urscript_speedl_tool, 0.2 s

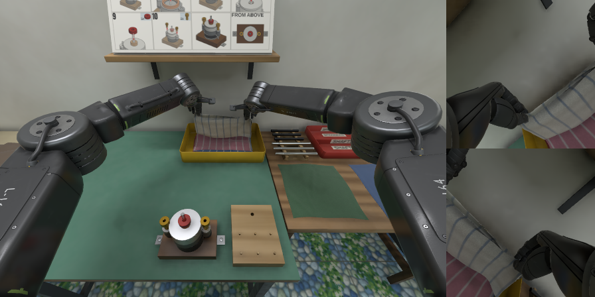R 96 348 605, 0 97 24, 0 -24 97, 0, tips 14 38 102, 17 50 105, 4 49 105, -11 44 103, -23 46 92. L -97 328 611, 0 97 24, -1 24 -97, 2, tips 11 -35 105, 16 -44 106, 3 -55 104, -11 -44 103, -23 -45 92. Base. Head 0 40. Camera 477, 0 65 76, 100 0 0

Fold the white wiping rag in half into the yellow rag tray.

speedl(in_tool([0.000, 0.036, -0.042, -0.04, 0.00, 0.00]), a=5) # right
rq_move(255) # right
set_thumb([0.000, 0.000, 0.000]) # right
set_index([0.000, 0.000, 0.000]) # right
set_middle([0.000, 0.000, 0.000]) # right
set_ring([0.000, 0.000, 0.000]) # right
set_little([0.000, 0.000, 0.000]) # right
speedl(in_tool([0.000, -0.027, -0.054, 0.04, 0.00, 0.00]), a=5) # left
rq_move(254) # left
set_thumb([0.000, 0.000, 0.000]) # left
set_index([0.000, 0.000, 0.000]) # left
set_middle([0.000, 0.000, 0.000]) # left
set_ring([0.000, 0.000, 0.000]) # left
set_little([0.000, 0.000, 0.000]) # left
set_base([0.000, 0.000, 0.00])
set_head([0.00, 0.00])
